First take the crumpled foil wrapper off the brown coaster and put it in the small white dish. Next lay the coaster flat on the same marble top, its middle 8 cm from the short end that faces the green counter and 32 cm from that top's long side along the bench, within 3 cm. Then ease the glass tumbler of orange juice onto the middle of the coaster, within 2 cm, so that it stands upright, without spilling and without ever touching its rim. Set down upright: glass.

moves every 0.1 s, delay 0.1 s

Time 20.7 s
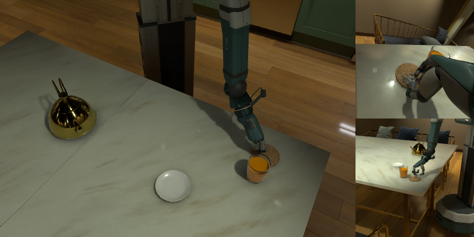C548 R574724420536593498510493401009t517529606i518562607m506543570e536594472

R463491515500505501500t500504500i500497500
R477497509t500499500i500499500
Rt500499500m500500499
Rm500501500
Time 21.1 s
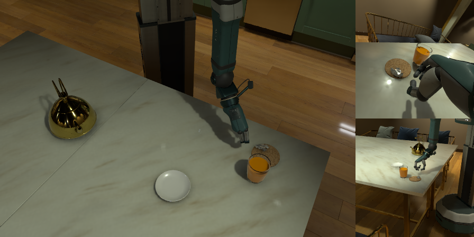C548 R561719425535593495505493400003t518533606i518559608m506543574e531586469

Ri500499500m500500499
R502501498500498501500t500496500i500504500
R505503496499496503500t499490502i498512500m500500501
R507505494498493506500t498486501i498517500
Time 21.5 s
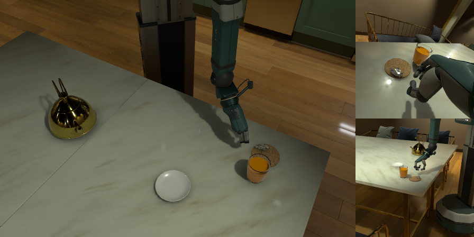C548 R562719424535594496505493400005t517532606i518560608m506543573e531586469

R507506494497490509500t498489501i498514500
R508506494497488510500t499493500
R509505493497487511500
R509505493496486511500t500498499
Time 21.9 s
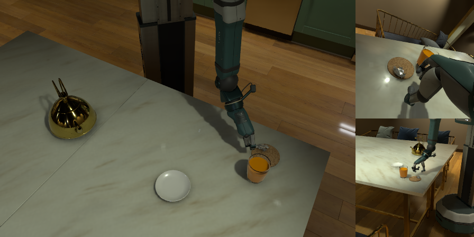C548 R564722422524597496520491402028t516518608i516577608m506544574e533589470

R509506494496486511500
R508507495497487510500
R508507495497488509500
R507509497498492506500
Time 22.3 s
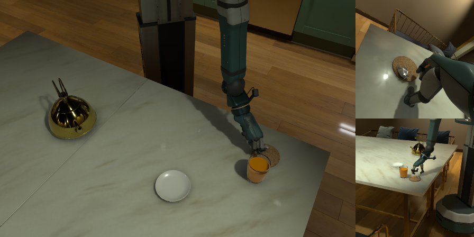C548 R568725419509599494541491409030t516516607i516578608m506544574e534592471

R506510500499496503500
R506507501499498501500
R507503502499498500500
R508501504
